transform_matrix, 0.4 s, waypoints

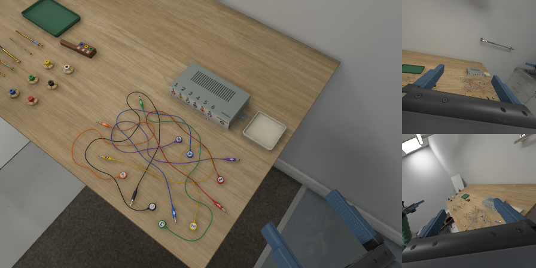R 581 -509 330, 86 50 -8, 47 -84 -27, 110. L 718 143 344, 67 -74 -8, -74 -67 5, 110. Camera 482 -369 734, 47 0 -88, 3 -100 1
right matrix: 0.207 0.465 0.861 0.581 -0.197 -0.842 0.502 -0.509 0.958 -0.273 -0.083 0.330; gripper: 0.110
left matrix: 0.091 -0.739 0.667 0.718 -0.030 -0.672 -0.740 0.143 0.995 0.047 -0.083 0.344; gripper: 0.110

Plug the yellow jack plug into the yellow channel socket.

right matrix: 0.218 0.708 0.671 0.660 0.003 -0.688 0.726 -0.392 0.976 -0.156 -0.152 0.324
left matrix: 0.090 -0.739 0.667 0.718 -0.029 -0.672 -0.740 0.143 0.996 0.047 -0.082 0.344
